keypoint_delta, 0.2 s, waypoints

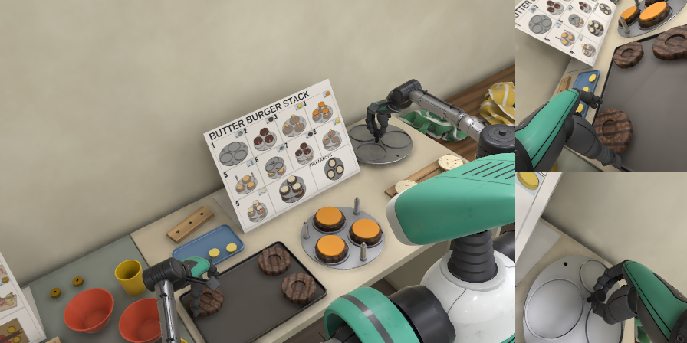R 277 984 1318, 1 100 0, -45 1 89, 15, tips 15 32 124, 24 62 125, 6 63 125, -10 40 61, -21 39 55. L -239 997 750, 0 100 0, -30 0 -95, 95, tips 15 8 124, 24 -101 126, 6 -101 126, -10 -40 66, -21 -39 60. Base. Camera 1038, -7 64 76, 99 11 0

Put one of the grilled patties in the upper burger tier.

R524474482493500513507500486t503530487i497486494m499484492r500500498l500500499 L500499499501501500501501500t500500500i500501500m500500500r500500500l500500500 B500500500
